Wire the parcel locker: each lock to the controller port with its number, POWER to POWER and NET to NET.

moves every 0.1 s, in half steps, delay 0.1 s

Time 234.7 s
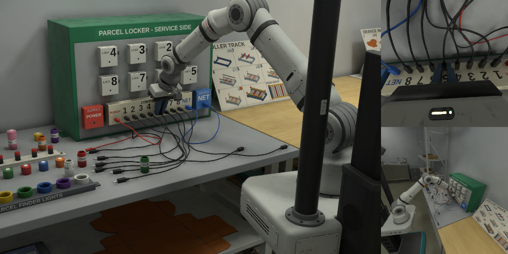C519 R473642682475589539416499446011e541540599

hold
R501498497500500500510
hold
hold
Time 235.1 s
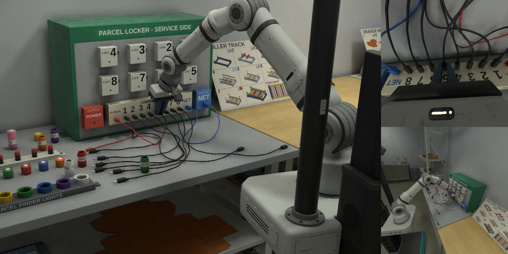C519 R473642682474588539416500446016e541539599

hold
R502498496
R509482488
R521464472499502498500
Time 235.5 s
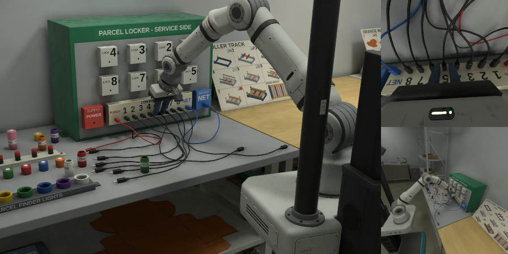C519 R474640680474588539416499446021e542538598

R540454449497508499500
R560458431495516499500
R577468426491530496500
R587480427488542495500
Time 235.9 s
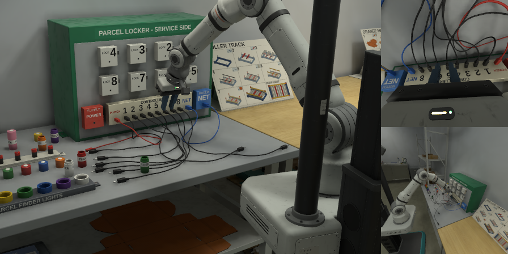C519 R485632668480590539410499456021e549526588

R589490435488550495500
R592494443488552495500
R590500448491556496500
R588504449495558499500
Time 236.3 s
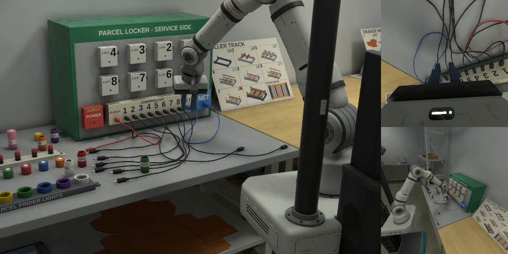C519 R504630656497593536400499492021e557518580

R587508450497556499500
R588512452502556499500
R587518455503556498500
R584524454507556496500
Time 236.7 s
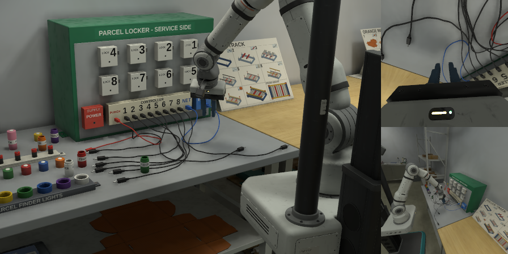C519 R523633646511593535405500532021e562514575

R584530454509556495500
R581538456509554492500
R569548463508546493500
R552554470506536494500
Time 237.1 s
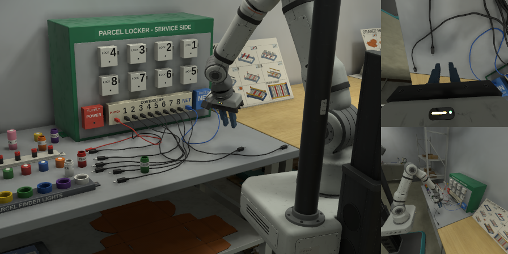C519 R539640638528590534423500564021e562514575

R533548481504522495500
R517540490501512497500
R507524496
hold
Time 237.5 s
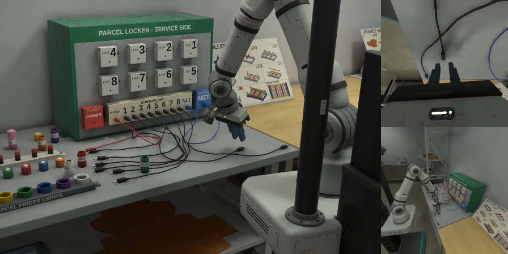C519 R544649635534589532431501572021e558517580

hold
hold
R501516502502502499500
R504532502502504499500
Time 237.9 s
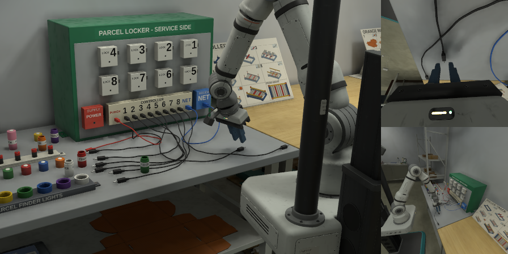C519 R544650635534588532431500573021e557518580

R503538501502504499500
R501532502
R500522500
R500514500
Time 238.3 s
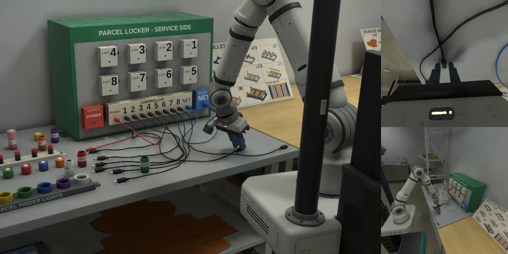C519 R545657636535588532433500574021e553522585

hold
hold
hold
R500500500500500500479
hold
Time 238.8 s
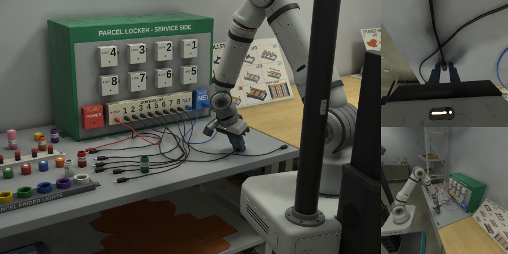C519 R545657635535588532433500574021e553522585

hold
hold
hold
hold
R498488501498498501500
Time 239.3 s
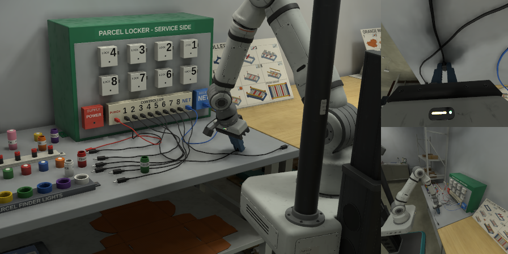C519 R545658636535588532433500574011e553522585

R494468501498496501500
R487444510499490503500
R480424521498480504500
R474418538494468506500
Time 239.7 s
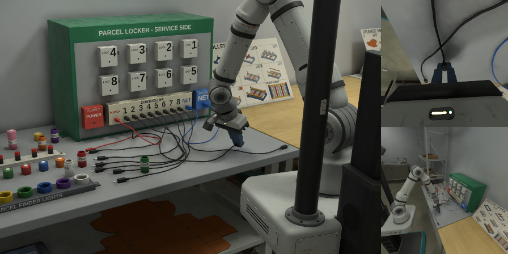C519 R543649637532589533429500570011e559517579

R466420554491456505500
R463428565493450504500
R463436568495446503500
R463444568495446503500
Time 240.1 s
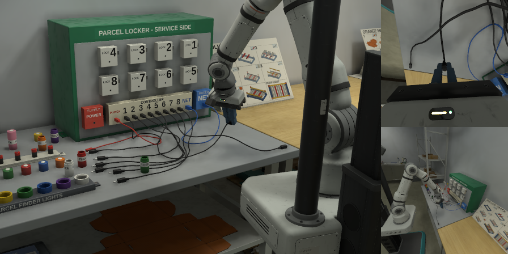C519 R535633648518592536411500545011e566513575

R462448570496444500500
R461452573499444498500
R461456573502444499500
R461458573504444500500
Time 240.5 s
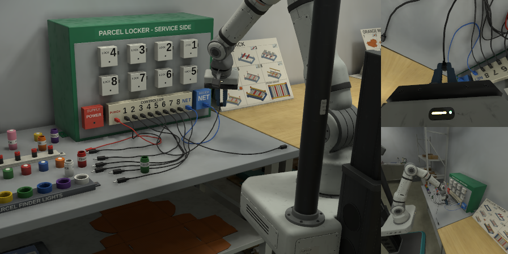C519 R527623663503593538400500507011e568513579

R460462576505444501500
R458466579508446502500
R454472584511446503500
R454480584511452503500
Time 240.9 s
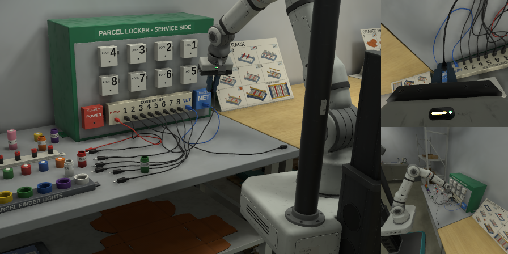C519 R518615679486591539405500468011e567517586

R455488579508464502500
R463498565505476501500
R471504546504488502500
R481504527
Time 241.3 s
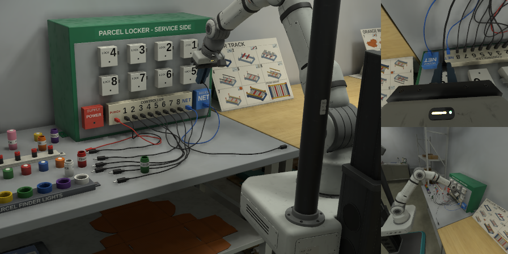C519 R509614694476589539415500447011e564524596

R493502511
hold
hold
hold
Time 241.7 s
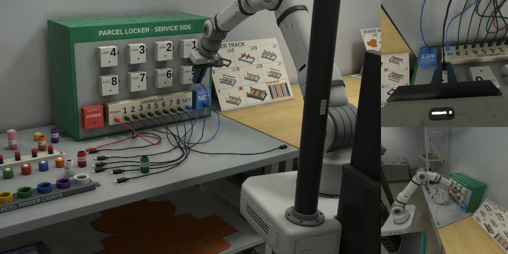C519 R508614696475588540416500446011e563525597

R495500507500498500500
R491502517
R491502517
R494500513
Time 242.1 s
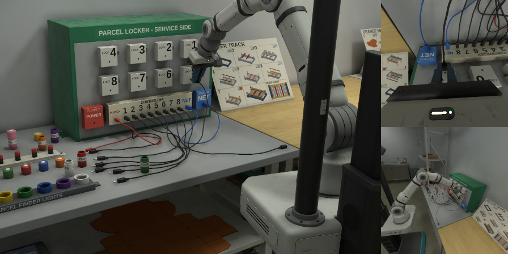C519 R506615699474588539416500446011e562527599

R494498510
R494500510
R495500507
hold
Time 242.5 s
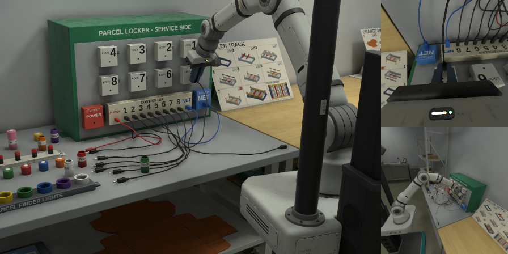C519 R505615700474589539416500446011e561528600

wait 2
R494500510500500500500
R491500517
R487500521
R487500521
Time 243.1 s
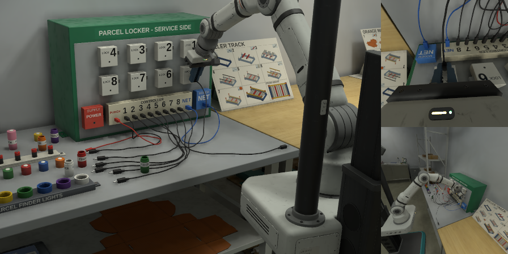C519 R505614701475589538416500445011e560530602

hold
hold
hold
hold
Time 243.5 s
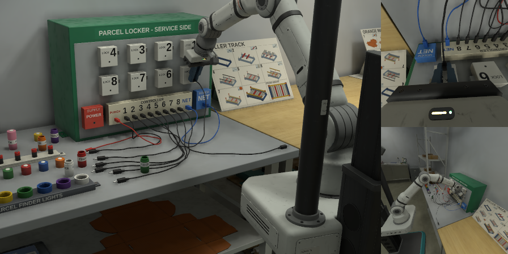C519 R504614702475589537416500445011e560531603

R490500515
R489500518
R488500519
R493500508
R500500500
R501500497
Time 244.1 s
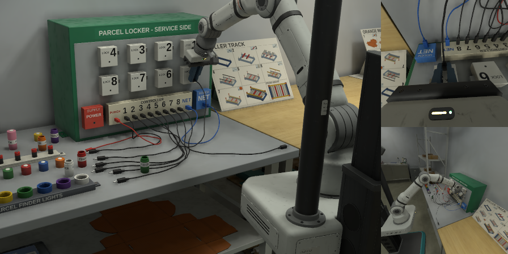C519 R504615702475589538416500446011e560530602

R502500496
hold
hold
R501500497500500500510
hold
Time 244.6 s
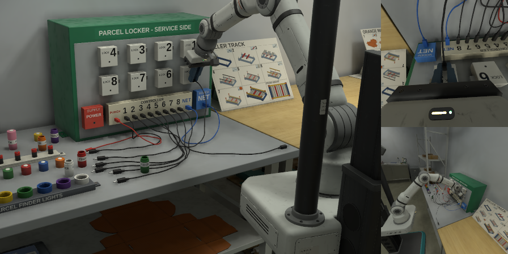C519 R504615702474588539416500445011e561529601

hold
hold
hold
hold
R505490493
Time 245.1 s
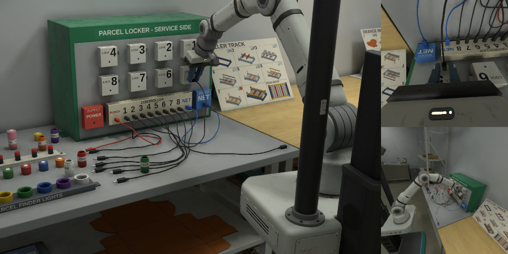C519 R504615702474588539416500445021e561529601

R513472479
R516462452500496500500
R511466420500488500500
R494484397499478498500
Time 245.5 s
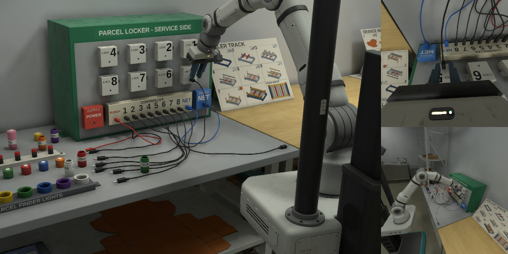C519 R507609692473588538418500442021e564522593

R471504385499468498500
R451522387500462500500
R436530393500460500500
R426532404498458501500
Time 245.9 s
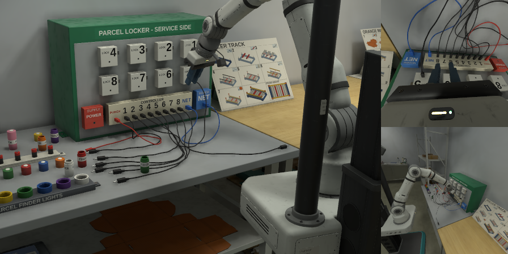C519 R498612669464588531435500424021e565516582

R419534411497456499500
R414536418498456501500
R408536424500456500500
R403538431500456500500
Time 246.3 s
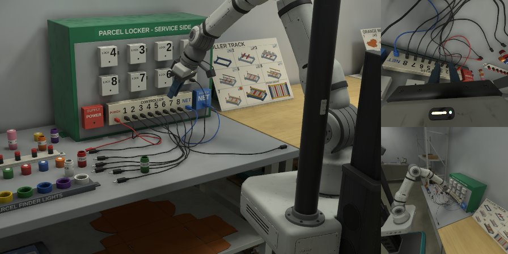C519 R481619651457589518462500408021e559517581

R397536437500456500500
R395538442498456501500
R392536449498456501500
R391538454498456501500
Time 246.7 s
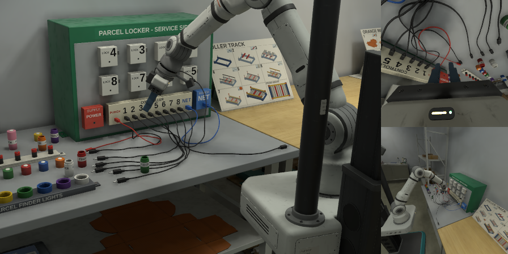C519 R459627638454589503493500400021e546525583

R389540460500456500500
R389546463500458500500
R389550467498458501500
R398554471499462503500
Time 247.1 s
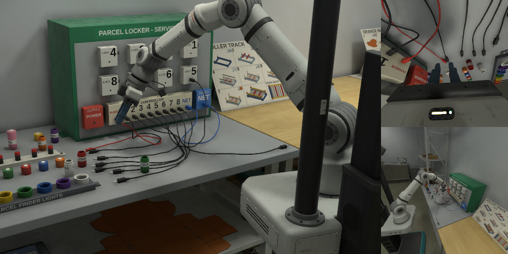C519 R436636630456589488524499403021e529540588

R416556479501470502500
R444552486501480502500
R468544493500488500500
R486530499
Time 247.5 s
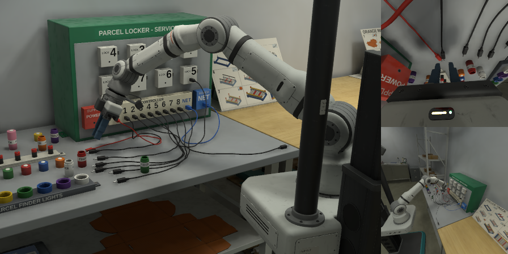C519 R423647626458589481540499408021e519555590

hold
R500502500
hold
hold
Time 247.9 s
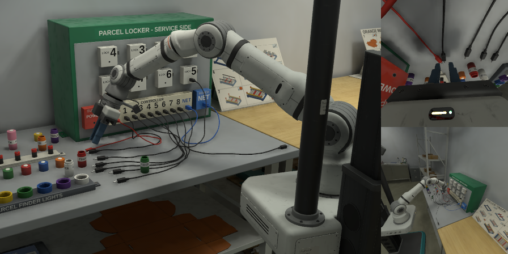C519 R423649626458589481540499408021e518557590

hold
R517510509498498501497
R532522516
R528530516499498503500
R510530506
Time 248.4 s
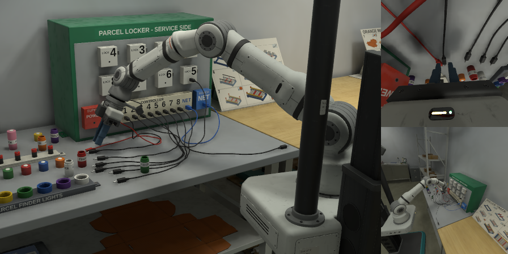C519 R427652628458588480541499409018e520557593

R500526500
R500520500
R500512500
R500508500
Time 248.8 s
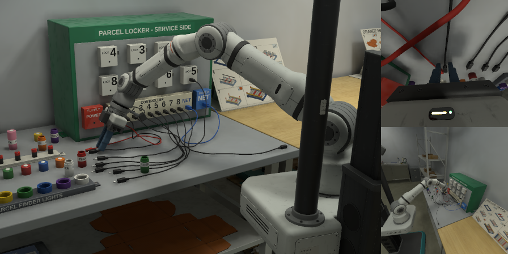C519 R427657629457588480542499409018e519559593

hold
hold
hold
R502500499500500500503
hold
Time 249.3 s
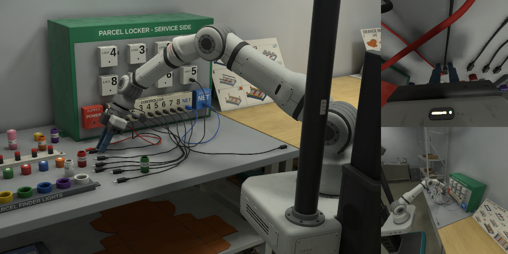C519 R427658629457588480542499409018e519559593

R497500499
R494500497
R490500494
R487500494
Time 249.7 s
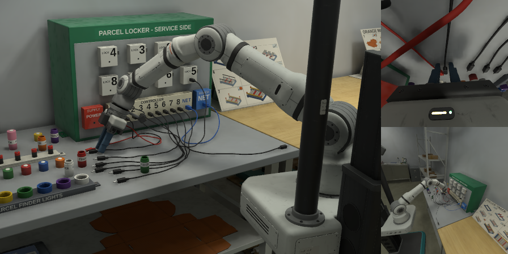C519 R426658628457588480541499409021e518560593

R487500494
R488500495
R490500494
R489500493
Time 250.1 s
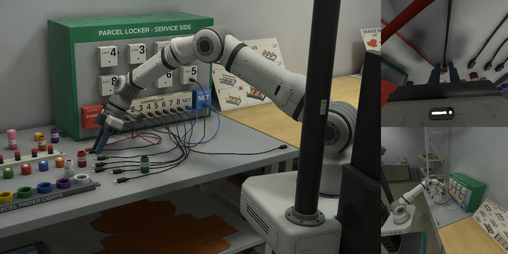C519 R424658627457588480542500409021e517561593

R487502494
R491500496
hold
R500500500
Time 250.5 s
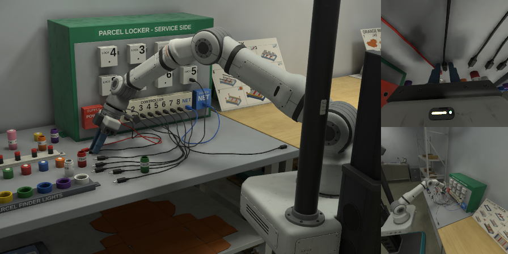C519 R422658626457588480542499409021e516562592

hold
hold
R500500500500500500479
hold
hold
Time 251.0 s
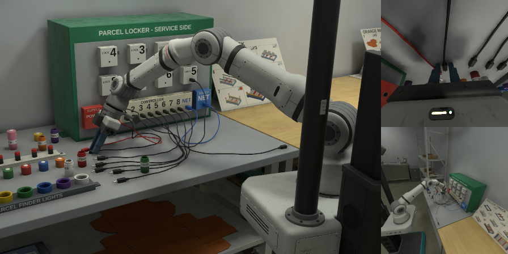C519 R422658626457588480542499409015e516562592

hold
hold
R505486501
R511466503500502500500
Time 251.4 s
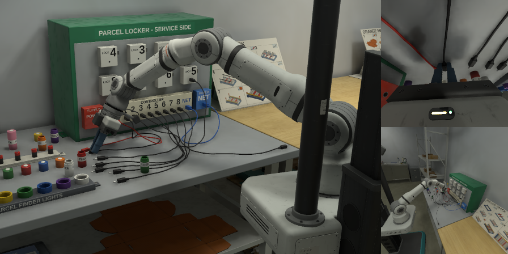C519 R422657626457588480542499409011e517562592

R526440506500508500500
R546424508500514500500
R565414513500522500500
R579410517499528498500
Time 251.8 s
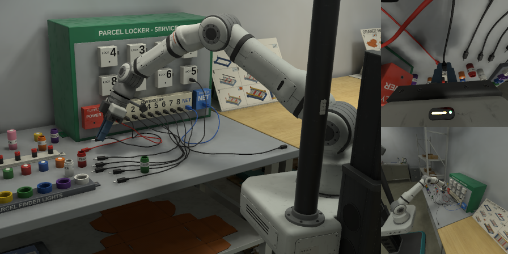C519 R431643628455588484532500405011e525547590

R587410519501530497500
R592416523501532497500
R594420527500534500500
R594424531500536500500
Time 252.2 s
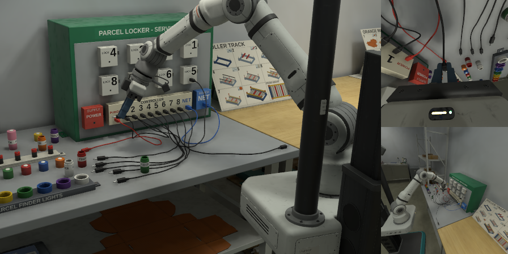C519 R449625634453588495509499400011e541529584

R596428535499538498500
R595432537501538497500
R594434543501538497500
R592436548500540500500
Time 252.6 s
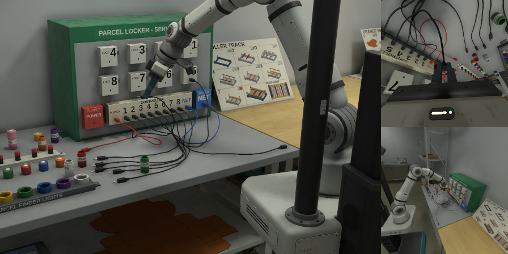C519 R469610642454588508482500402011e556517578

R590442557500540500500
R589446562499540498500
R585450569501542497500
R583454572502542499500
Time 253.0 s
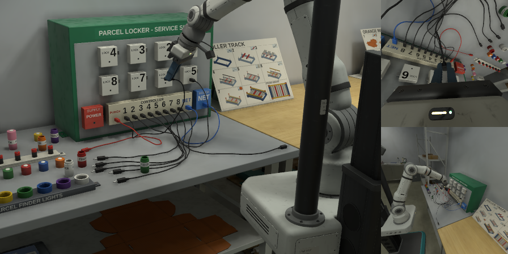C519 R488599655458588521454499411011e567512574

R578458580502542499500
R575462586500542500500
R567466593500542500500
R560472600500540500500
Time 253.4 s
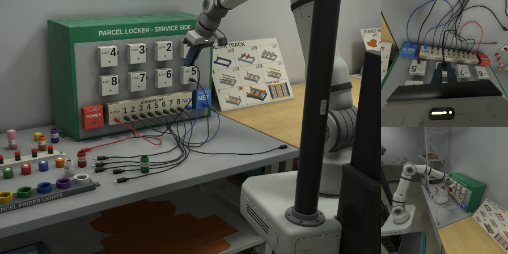C519 R503590673466588532430499429011e570512577

R545482599501534497500
R528492592501528497500
R510500573502518499500
R496504553501510502500
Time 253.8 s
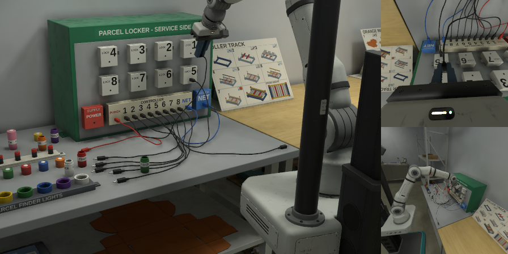C519 R509588692475589538417500445011e568518588

R492504530
R495502512
hold
hold
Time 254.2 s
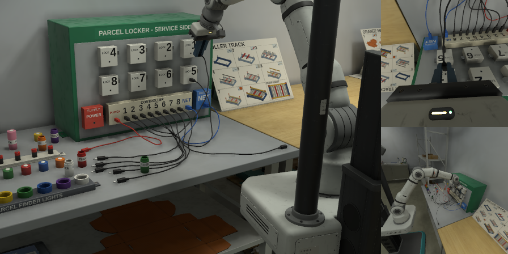C519 R508589696475589539416500446011e566520591

hold
hold
hold
hold
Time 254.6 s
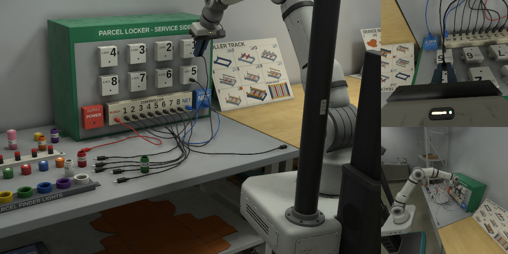C519 R508589696475588539416500446011e566520591

R493500508
R488500516
R489502518
R492500514
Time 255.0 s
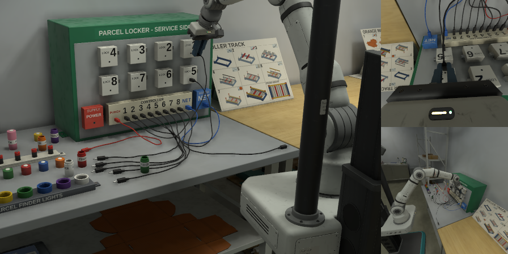C519 R506589698475589539416500446011e565522593

R493498511
R493498508
R497500506
hold
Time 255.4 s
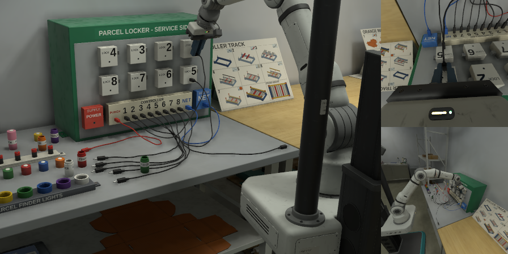C519 R505589700475589539416500446011e564524595

R498498501
hold
R497498502
R495498507
R491498512
R487498517
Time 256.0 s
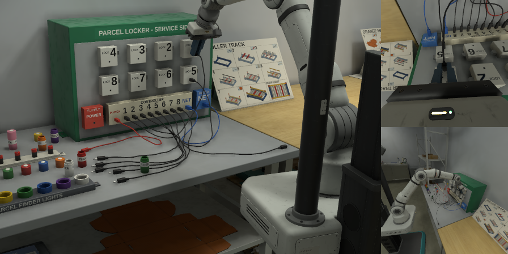C519 R505589701475589538416500446011e563525597

R488498519503500501500
R488498516
hold
hold
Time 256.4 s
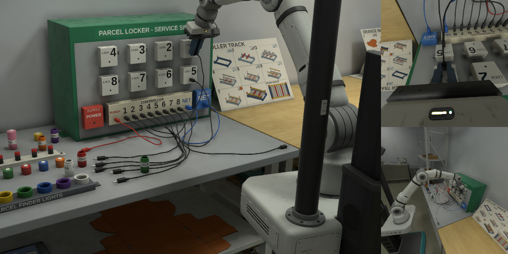C519 R504589702476589538416500446011e562526598

R492498509
hold
R489498513
R490498515
R494498506
R499498498
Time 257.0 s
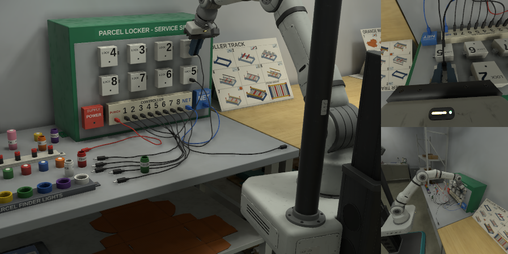C519 R504589702476589538416500446011e562526598

R501498495
hold
hold
R501498497500500500500
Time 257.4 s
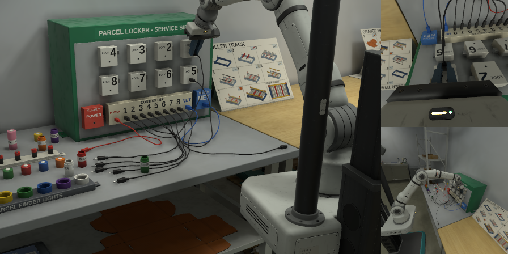C519 R504590702475588540416500446011e563525597

hold
hold
hold
R502498499
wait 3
R502498499500500500510
hold
hold
R499500498
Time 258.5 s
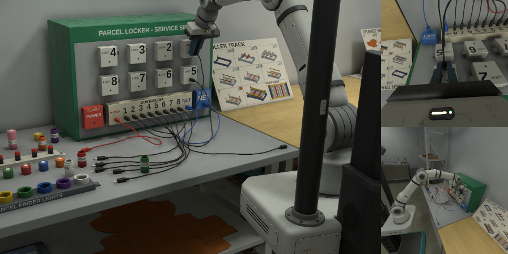C519 R504589702475588540416500446021e563525597

hold
R504488491
R514470476
R533464453500504500500
